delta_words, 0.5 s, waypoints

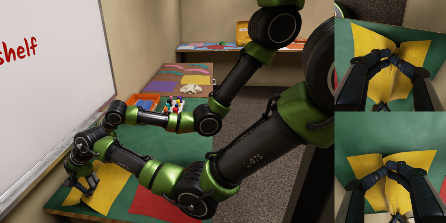R -277 566 694, 1 100 -1, 97 -1 -25, 0, tips 0 -13 143, 12 1 144, -12 1 144. L -318 565 513, 0 100 0, -99 0 15, 0, tips 0 6 144, 12 -7 146, -12 -6 145. Base. Camera 614, -3 46 89, 100 6 0

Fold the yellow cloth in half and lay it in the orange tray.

R left 1 up 10t500501500i500499500m500499500 L up 9 tipaway 0t500497499i500503499m500502499 B500500500
